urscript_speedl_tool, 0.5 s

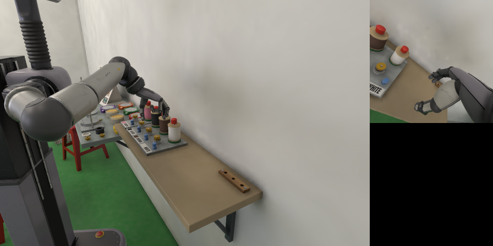R -112 278 743, 0 100 0, 97 0 25, 60, tips 12 3 104, 20 76 106, 6 75 105, -9 34 55. Base. Camera 462, 0 38 93, 100 1 0

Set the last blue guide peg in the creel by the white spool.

halt
